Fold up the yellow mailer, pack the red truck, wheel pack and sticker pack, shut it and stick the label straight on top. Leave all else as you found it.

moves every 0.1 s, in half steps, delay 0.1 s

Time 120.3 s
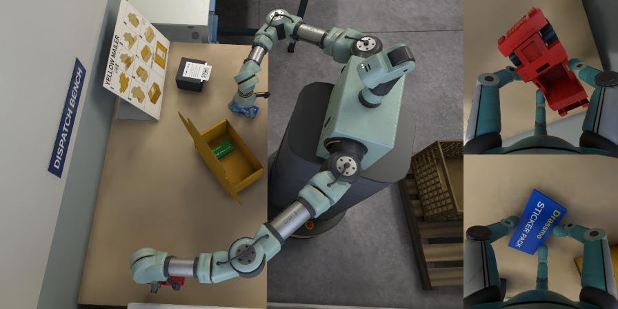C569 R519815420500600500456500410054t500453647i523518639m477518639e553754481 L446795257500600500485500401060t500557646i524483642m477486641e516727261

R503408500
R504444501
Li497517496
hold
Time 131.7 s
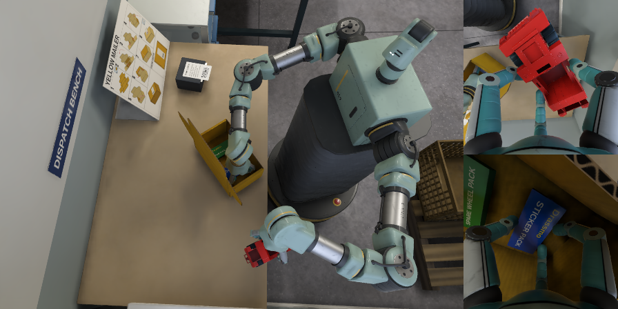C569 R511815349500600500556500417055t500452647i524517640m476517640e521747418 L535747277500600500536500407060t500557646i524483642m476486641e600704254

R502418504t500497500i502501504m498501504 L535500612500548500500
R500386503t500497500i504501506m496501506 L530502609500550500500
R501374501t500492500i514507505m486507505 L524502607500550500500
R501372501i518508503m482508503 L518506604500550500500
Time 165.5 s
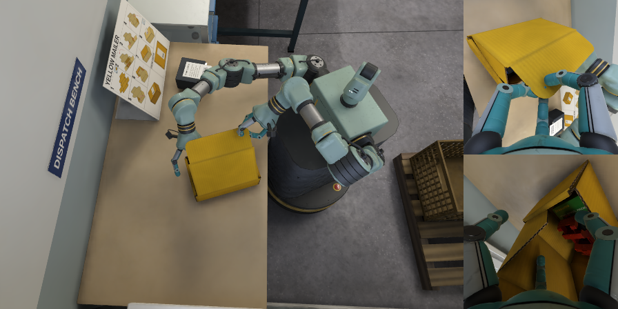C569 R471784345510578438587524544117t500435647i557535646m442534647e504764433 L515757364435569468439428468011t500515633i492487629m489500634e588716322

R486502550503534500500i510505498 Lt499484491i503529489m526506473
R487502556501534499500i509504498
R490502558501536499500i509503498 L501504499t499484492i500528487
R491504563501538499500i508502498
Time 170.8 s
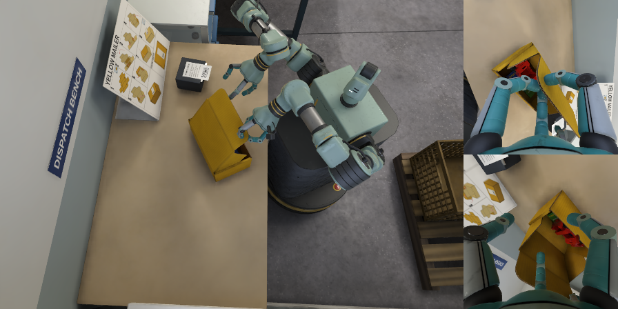C569 R508771418441579483553522418095t500444647i548527647m452528646e520744491 L515758362435570469437429470003t500514635i501493631m493500632e588717319

R524414509500478500500t500490500i509505500m492505500 Lt500492493i497505494m506500494
R531376504500466500500 Lt500501497i509498499m495494499
R530366495500460500500 L503500500t500504499i513496501m491492501
R517370475500456500500 L498498511t500505500m492493502
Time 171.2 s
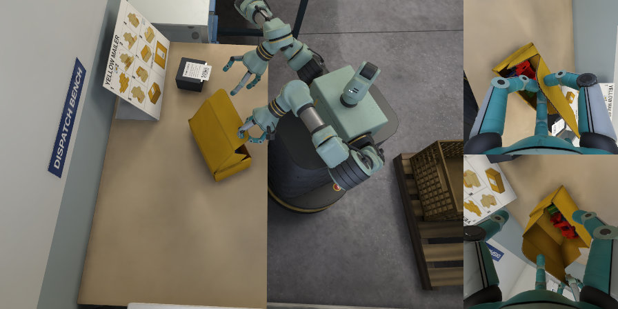C569 R511758419443579476562522425113t500435647i556532647m445532647e523741493 L515758362436570469437429470006t500514632i505492630m491497630e588717319

R504380457500452500500 L492498523499500501500t500504500i509499502
R488396437501452501500m499500500 L487498532
R474412422501452501500 L486498536499500504500
R462432405501452501500 L484498537t500499500
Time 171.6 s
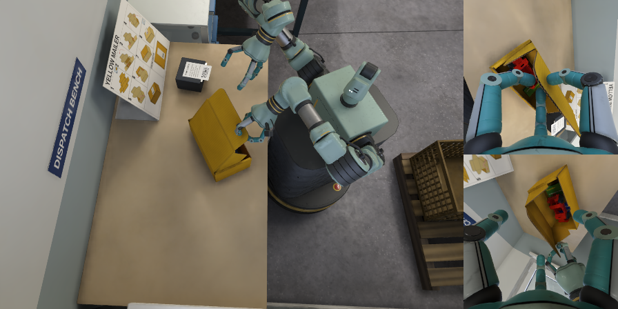C569 R511739412452579463580522443114t500435647i556532647m444533646e527734490 L513758366436570469437428470020t500519632i515491632m485492632e587717322

R452450393500452500500 L486498539
R443470385499452501500 L486498539500500503500
R437486382499454501500 L486498539
R435502382499454501500 L486496539497502503500t500499500
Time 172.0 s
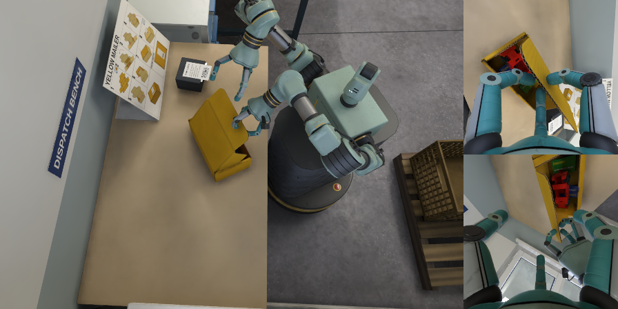C569 R504732395464580452592522467114t500435647i556532647m443532646e523731477 L511758372435569468438427470020t500519633i516491632m485491632e583716328

R433516384499456501500 L487496534
R432530385499456501500 L491496524
R431544389499458501500 L496498513500500503500
R432558396499458501500 Lt500499499
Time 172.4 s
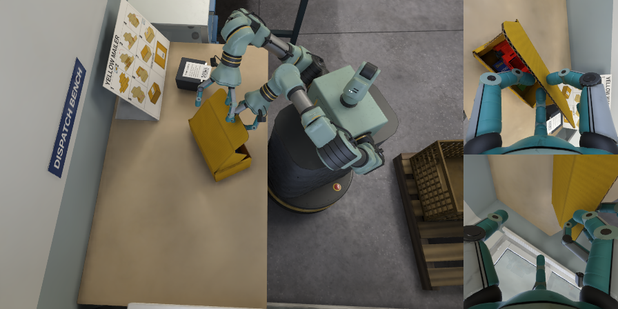C569 R493735376477580444597522491114t500435647i556532647m443532646e518733462 L508758377434568468439426471020t500518633i516491632m485491632e581716334

R433570405499458501500
R434582415500458500500
R438592426500460500500
R444606437500460500500 Lt500499500
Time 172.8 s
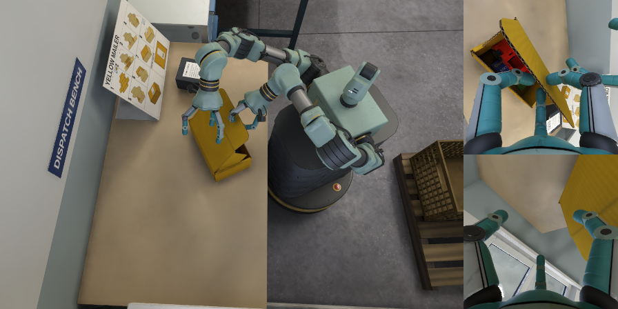C569 R482746360491580440597522514114t500435647i556532647m443532646e512740447 L508758377433567468439426471020t500518632i516491632m485491632e581716335

R450614451499460501500
R458624469499460501500
R465628484499462501500
R473632502501464501500
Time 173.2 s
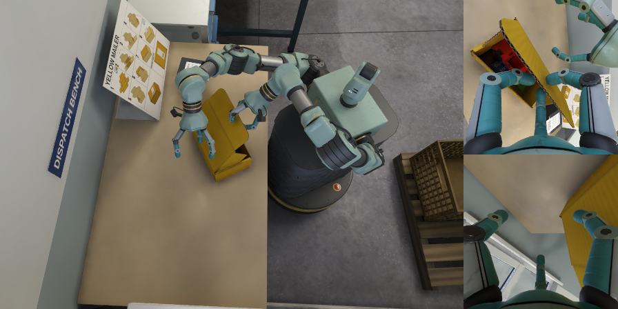C569 R474765352505580440591522536114t500435647i557532647m443532646e508751438 L508758377433567468439426471020t500518633i516491632m485491632e581716335

R481626512501466501500
R489590515500476500500
R498548509
R502514504
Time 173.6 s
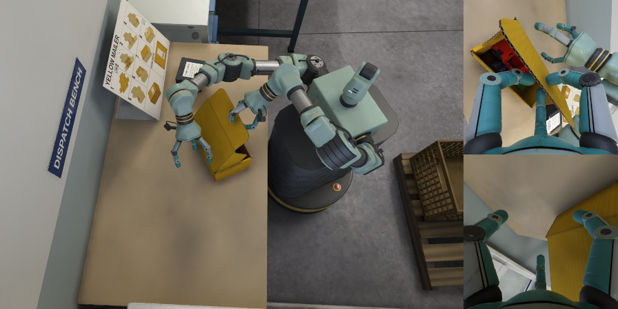C569 R471784354515580442583522551114t500435647i557532647m443532646e504763438 L508758377433567468439426471020t500518633i516491632m485491632e581716335

hold
hold
hold
R507500501501500501500 L504496498i496502500m504502500
R513500501 L506492500
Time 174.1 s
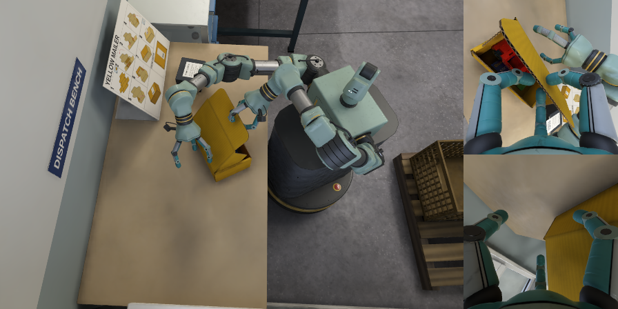C569 R471785354516580442583522552114t500435647i557532647m443532646e503765439 L508758377433567468439426471020t500518633i516491632m485491632e581716335

R516502504501498501500 L507490498i496502500m504502500
R517502502 L507488501499500501500i496502500m504502500
R517504502 L506490500i496502500m504502500
R517504502499498501500 Li496503500m504502500
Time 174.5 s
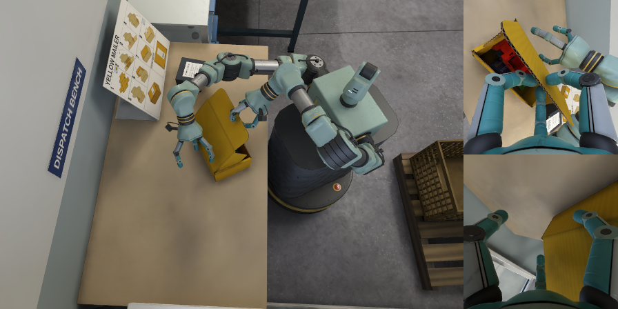C569 R473786355515580442582522552114t500435647i556532647m443532646e503765440 L509757377433567468440426471012t500517633i511493633m489494633e582716335

Li496503500m504503500
L504500498500498503500t500501500i496503500m504503500
L506510500495498514500i496502500m504502500
L507520501488498527500t500497499i497501498m503501498
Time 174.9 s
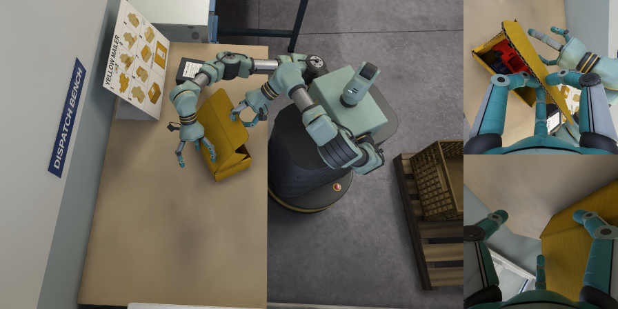C569 R474787355515580442582523553114t500435647i557532647m443532646e502766442 L509757378433566468440425471006t500518633i507497633m493497633e582715335

L509532502483500536500t500492496i492504493m508504493
L507538501480500539500t500487493i486507487m514507487
L503542500482502540500t500486491i482509483m518508483
L496548496480500542500t500488493
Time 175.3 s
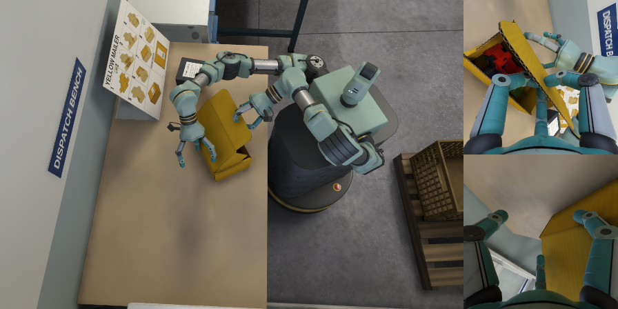C569 R474786355515580442582523553114t500435647i557532647m443532646e502766442 L509761378422549462456413478001t500513630i506498631m495498631e582715337

L490550493480500542500i484508485m517509485
Ri499504500 L484552491480500542500
Ri499505499 L478550488480500539500
L477544487482500538500
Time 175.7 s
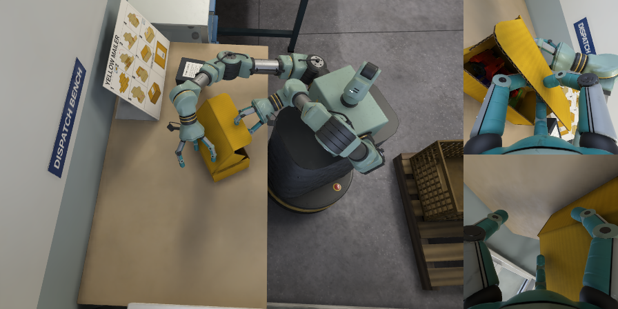C569 R474786355515580442581523553113t500435647i558527647m443532646e502766442 L508767377413525458478403489001t500513630i506497631m495498632e580715345

Ri500507499 L481530488487500526500
Ri501508499 L488518492
Ri501509499 Lt500489495i484510485m516510484
Ri501510499 Lt500492497i487508488m513508488
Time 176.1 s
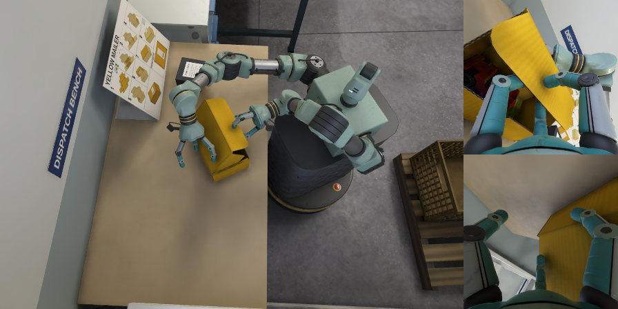C569 R474786355515580442581523554113t500434647i557527647m443532646e502766442 L506771376410508457493400496002t500513629i505496632m495496633e577717355

Ri500510499 Lt500494499i490507492m510507491
Ri500511499 Lt500497501i494505495m506505495
Lt500498501i496503496m504503496
Ri500510499 Lt500498501i496503496
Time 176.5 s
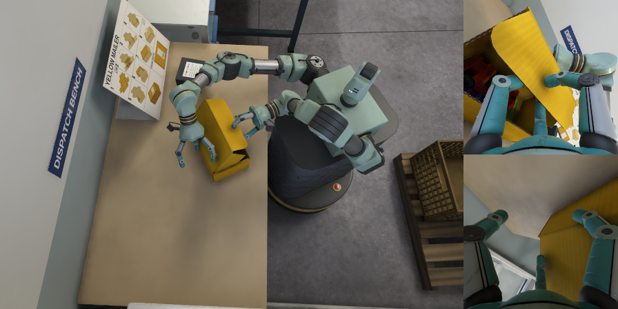C569 R474786355515580442581523554114t500435647i556531646m443532646e502766442 L505772376410508457493400496003t500514630i506496633m494496634e577717356

hold
hold
R503498500 L497504494503500494500
R500498500500502500500 L495508493505502488500t500501503i501501499m500501498e493506469
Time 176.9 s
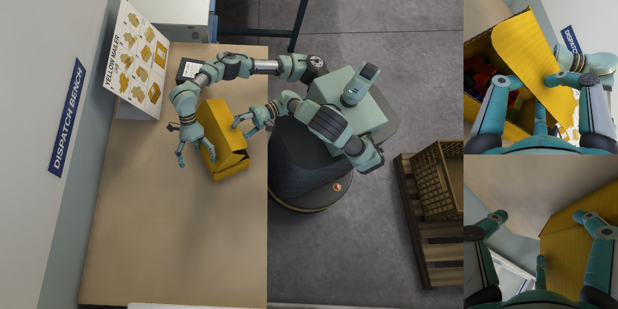C569 R474786355515580442581523554114t500435647i556533647m443532646e502766442 L505772376410508457492400496004t500514630i506495633m494495634e577717355

R501498501501502501500i501508499 L497518494509502481500t500510506i513494504m487494503e494504465
R504498501500500503500 L500526494512502475500t500517509i522489506m476487506e493506461
R507498501500498503500 L504532498513500471500t500520508i524487506m474487506
R507498501499496504500i503505499 L510532501514500470500t500518504i517490503m482490503
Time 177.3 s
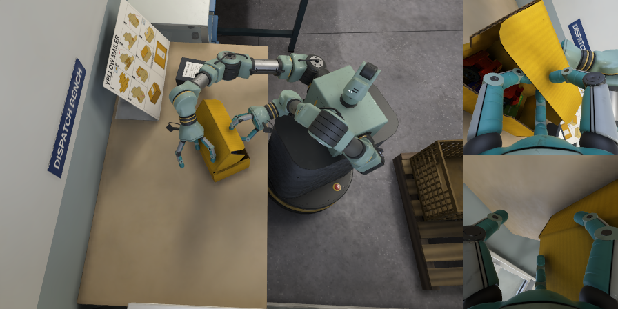C569 R473786355514580442580524554115t500435647i555535647m443532646e502766442 L505775376411519459483402492033t500527636i520488638m479488638e577717352

R507500501500496506500 L517530505514500470500t500513502m492496501
R510500501500494506500i503504499 L523528508514500470500t500509501
R510500501500494506500i503503499m500501500 L523524508513500468500t500502499
R510500501502492507500 L519522506513500468500t500498498
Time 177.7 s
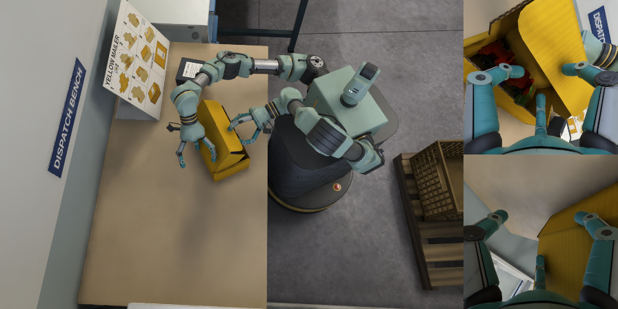C569 R474786355514581443578527557115t500435647i556536647m443531646e502766442 L508780377415535461468406485065t500546639i532481640m467481640e575718346

R511500500503490508500i503502500 L517524505513500468500t500492496
R513502501503488511500i503501500m500503500 L516528504514500470500t500491496
R514502499503488511500m501503500 L514532505513500471500t500492498
R514502499505488513500i502500499 L513534504513500474500t500494500
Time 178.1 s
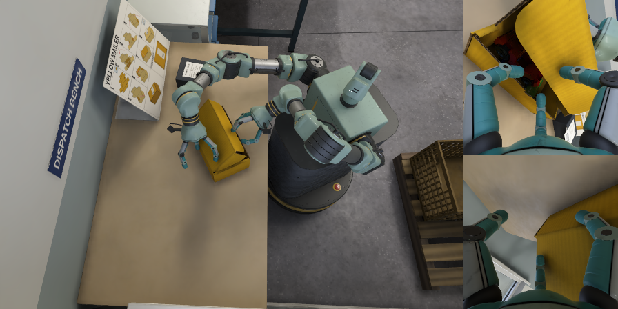C569 R475787355513582444573530561116t500435647i558536647m443531647e502765442 L511785378422551464454414479061t500539635i533481640m467481640e574721341

R514502499506486514500i501499499 L511536502510500477500t500497502
R515502498509486514500m501503500 L510538501509500478500t500499503
R514504497510486515500i499498500m501504500 L508538500509498481500t500500504
R514504497512488514500i498498501 L507536501506498484500
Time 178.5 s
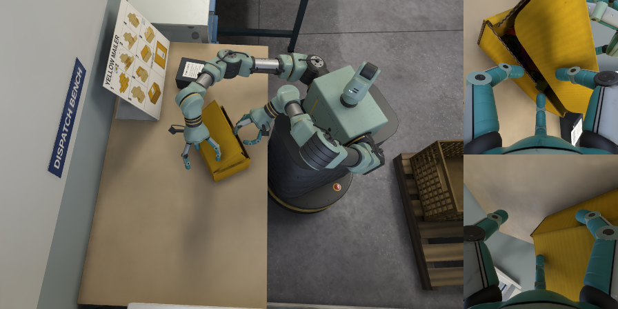C569 R477787355511585448567533567116t500434647i559535646m443530647e503764442 L513791379428562468444421474057t500533636i533481640m467481640e571724337

R513506498512488514500m500506500 L510534501507498487500
R511506497512488514500 L511534502504500490500t500503502
R511508497512490511500i499499500m500508500 L513532504504500493500
R508508497510492510500 L513528504504500493500t500504501
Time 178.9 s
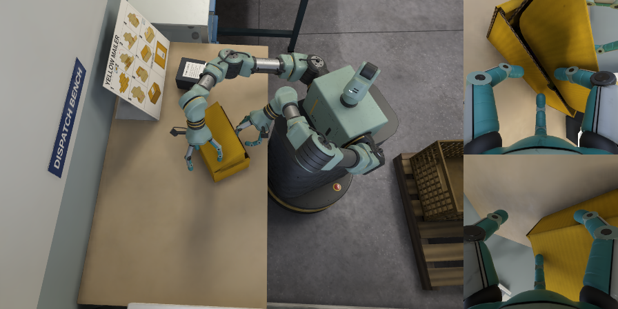C569 R478788355508588454560533573114t500434647i557533647m443529647e504761441 L515797380433567469439426472056t500533638i533481640m467481640e568727336

R507508498507494507500m500510500 L508520500t500504501
Rm500511499 L504510498t500505501
Rm500512499
Lt500505501
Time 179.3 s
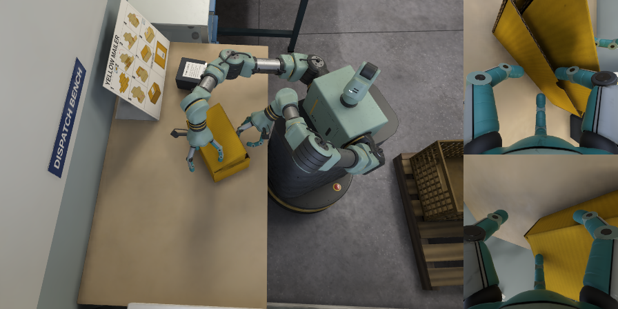C569 R479789355507590457557532575113t500434647i556533647m443529647e504760439 L516800381434569470437427472057t500534638i533481640m467481640e566729336

Rm500513499
Rm500514499
R506502497509498505500m500515498 L505492494t500505501
R507498493520498513500 L519482491
R510494490532496519500m500516498 L533470487
R512490487539496523500m500516498 L545462484
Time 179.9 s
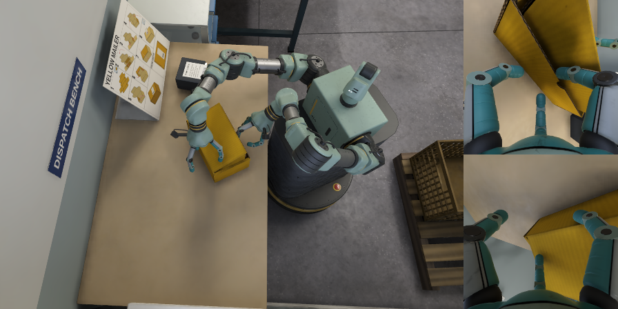C569 R479788354506591460557530576114t500434647i556533647m443530646e505758437 L517800381434569470437428472058t500536638i533481640m467481640e567729336

R514488497538500521500 L540466486t500504501
R516486512532510516500 L527478492
R523484535523522510500m503505500 Lt500500501
R530482555514532505500m504502501 Lt500499501
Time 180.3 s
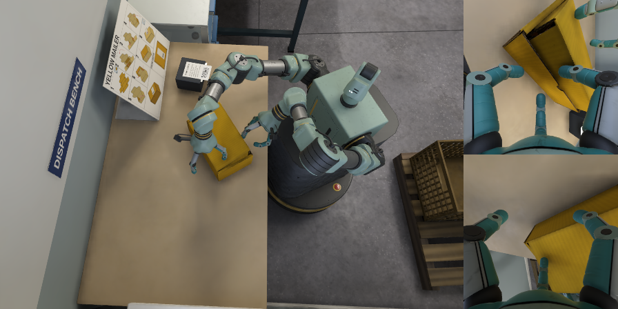C569 R480787354496598478555520581119t500434647i556533647m442543645e511750428 L523795378434569470437428471061t500540638i533481640m467481640e571725333

R537482569509540502500m503500501 Lt500498501
R540482575506542503500m502499501
R540484575504544501500m501498501 L503498500
R540488575506544500500m501498501
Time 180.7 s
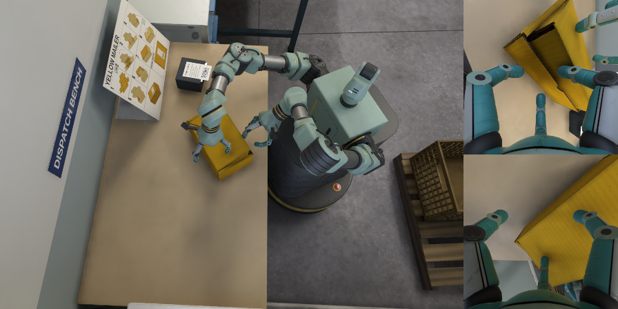C569 R485784364491599486570516570117t500434647i556533647m445541646e511746436 L523795379434569470437428471060t500538640i533481640m467481640e571725333

R538490574506544500500m501498501e495496561
R540492575506542500500m500498501
R535502562506534500500m500498501
R527520541504522498500m500498500 Lt500501500
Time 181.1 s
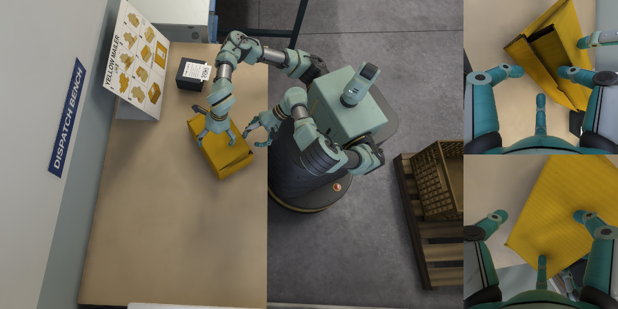C569 R491783376488599491585515551115t500434647i556533647m444535647e510744447 L524795378435569470437428471059t500537639i533481640m467481640e571725333

R519536520m499497500 Lt500502500
R513546507i501504500
R509542502 Lt500503501
R506532500i501504500m499500499
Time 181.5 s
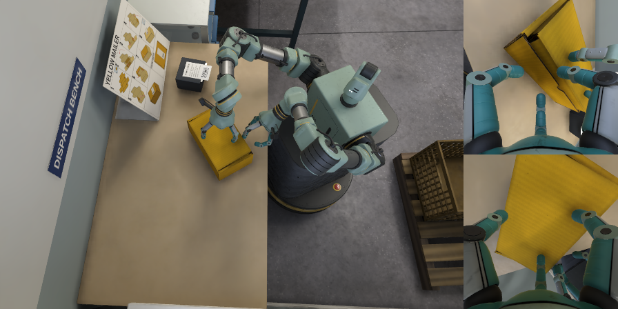C569 R494787382488599494589514543113t500434647i556530647m444533647e509746452 L524795379434569470437428471060t500538639i533481640m467481640e571725333

R504518501 Lt500499500
R504508498i501500500 Lt500499500
hold
Rm500501500
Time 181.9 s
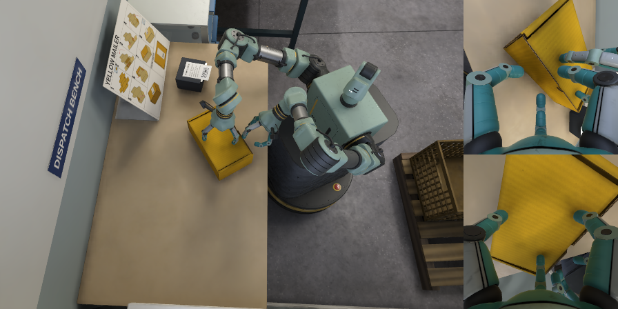C569 R494791382488599494589513543115t500434647i556533647m443532646e508749453 L524795379435569470437428471060t500538640i533481640m467481640e571725333

R501500499
hold
R501494499t500504500i497498500m504498500 L505496494
R503458500t500512500i490494500m511494500 L524482462
R502424507500502503500 L544464426
R502420542498508509500t500508500i490494500m511494500 L551448392
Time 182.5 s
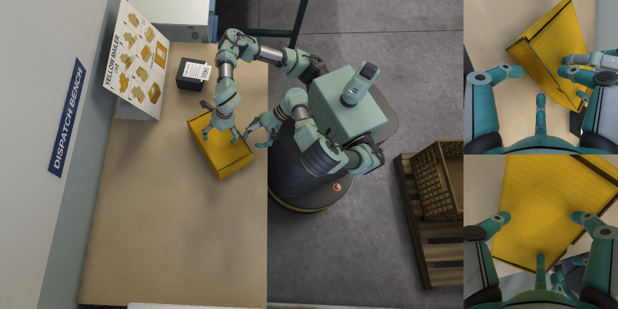C569 R494789382488599494590513543101t500442647i552530647m450529646e508748453 L525794376435569470437428471060t500538640i533481640m467481640e572725332

R503444585498516514500t500504500i490494500m511494500 L547440375
R499474622498524520500t500503500i490494499m511494497 L529440369
R494488639498528520500t500505500i490494495m509495495 L512440367
R491496642498530523500t500507500i496498499 L502446363e607522378
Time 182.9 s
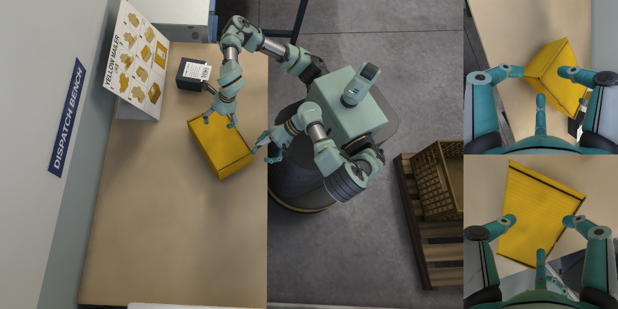C569 R494780395480598494592521534078t500448647i540523646m463522645e512742462 L532785357434569471437428471060t500538640i533481640m467481640e586722313

R491498639498530523500t500511495i496498496m502499497 L502452360
R488502636498532526500t500502500i496498499m503498499 L511466358
R486508636498534526500t500509499i486492493m511493496 L520480363
R481516635498536528500t500503499i499499500m501499500 L520490402
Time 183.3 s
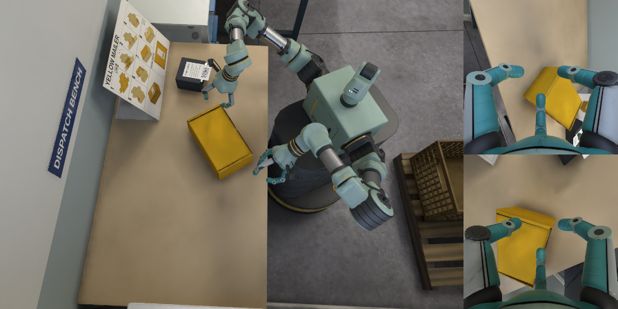C569 R491780417466594497592534518064t500456645i533519642m467519641e516744483 L532778334435570471437428471060t500538640i533481640m467481640e603726293

R480522637498536528500t500511496i493496498m507496497 L513496444
R480532634498536528500t500500497i506504501m494504502
R478540632497536527500t500501500i499500498m500500499
R481548630498534526500t500497498i506503500m494504501
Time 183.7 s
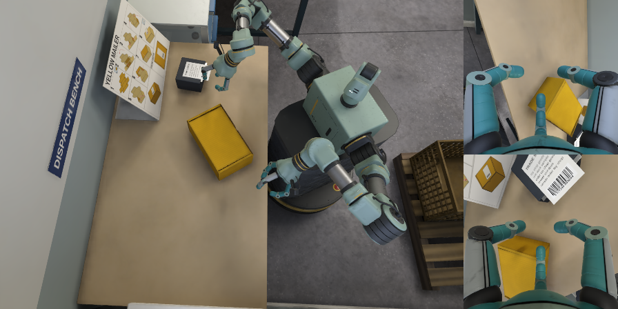C569 R487784439452588504588548499053t500463642i529517641m471517640e523751502 L534777324434569471437428471060t500538640i533481640m467481640e613732284

R483550618498532523500
R489536585501522517500
R496520545t500499500
hold
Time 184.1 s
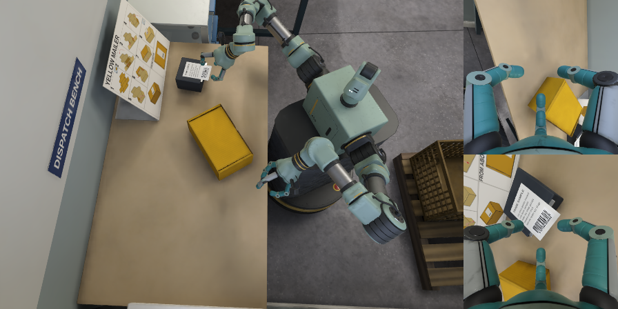C569 R483792457443582511580558484061t500462640i533519641m467519640e530761516 L534777325434569470437428471060t500538640i533481640m467481640e613732284

hold
R501496499500500500500
hold
R500510497t500504496i496498494m504497494
R497532494t500506493
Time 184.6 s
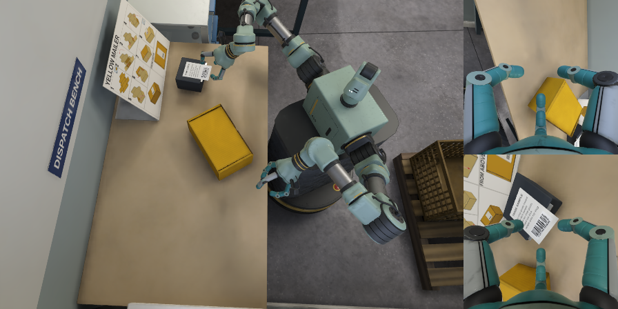C569 R483792458443581512579559484062t500461641i534519641m467520640e531763517 L534777324435569470437428471060t500538640i533481640m467481640e613732285

R494550495i496498494m504497494
R490554496t500502497i496498496m504498497
R486544501i496498498m504498498
R480528504t500500499i496498499m504498499 L503498500
